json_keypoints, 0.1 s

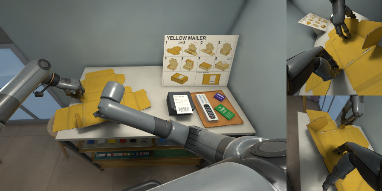R 487 35 34, -20 -11 -97, 86 46 -23, 96, tips 17 -14 121, 29 104 124, 6 107 124, -18 107 121. L 653 190 54, 8 -1 -100, -2 100 -1, 1, tips 17 -31 124, 24 -49 124, 6 -49 122, -13 -48 121. Base. Head -17 50. Camera 123 -23 592, 61 -19 -77, -29 -96 0
{"right": {"points": [510.9, 48.6, 150.6, 437.6, 8.1, 46.9, 536.9, 62.0, 20.6], "thumb": [16.6, -14.4, 121.1], "index": [28.8, 103.9, 124.2], "middle": [5.6, 107.4, 124.1], "ring": [-18.0, 106.6, 121.2]}, "left": {"points": [643.1, 190.9, 173.7, 652.7, 200.6, 54.0, 653.0, 179.5, 54.2], "thumb": [16.6, -31.2, 123.7], "index": [23.6, -48.7, 124.1], "middle": [5.6, -49.1, 122.3], "ring": [-12.7, -48.4, 121.0]}, "base": [0.0, 0.0, 0.000], "head": [-0.295, 0.874]}

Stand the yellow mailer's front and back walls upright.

{"right": {"points": [508.8, 50.8, 144.2, 438.0, 12.3, 38.0, 537.9, 66.7, 15.1], "thumb": [16.6, -11.4, 122.1], "index": [29.0, 105.9, 123.5], "middle": [5.6, 107.5, 124.0], "ring": [-18.2, 106.4, 121.2]}, "left": {"points": [646.9, 192.0, 170.5, 656.2, 203.1, 50.8, 656.6, 179.3, 51.0], "thumb": [16.6, -30.2, 122.7], "index": [23.6, -50.3, 125.2], "middle": [5.6, -52.1, 122.3], "ring": [-12.7, -51.4, 121.0]}, "base": [-0.1, 0.0, 0.000], "head": [-0.294, 0.873]}
